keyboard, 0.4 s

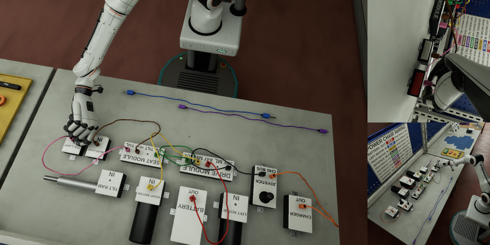R -446 888 279, -64 42 -64, 68 -8 -73, 5, tips 22 48 154, 25 86 158, 9 64 89, -14 61 80, -31 59 72. Base. Camera 1790, 1 93 37, 100 -1 0

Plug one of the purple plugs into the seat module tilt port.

> d11 r33 w10 z5 thumb 2 -1 1 index 0 2 0 middle -1 -1 12 ring 1 -3 9 little 0 -2 7
